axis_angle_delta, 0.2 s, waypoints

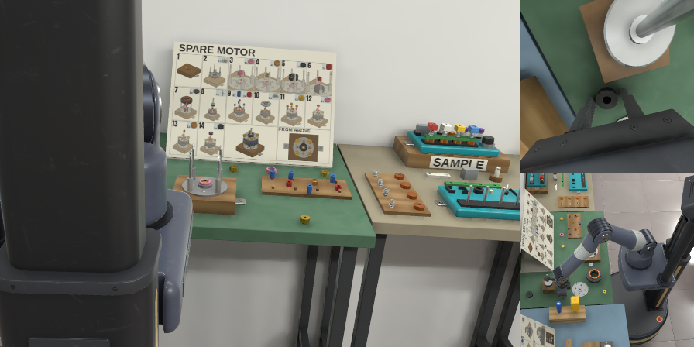R 516 140 17, 0 0 -100, -4 -100 0, 49. Base. Camera -681 -148 491, 92 -8 -38, -6 -100 7

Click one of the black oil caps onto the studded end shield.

position: 0.0 0.0 0.0
base: 0.0 0.0 0.0
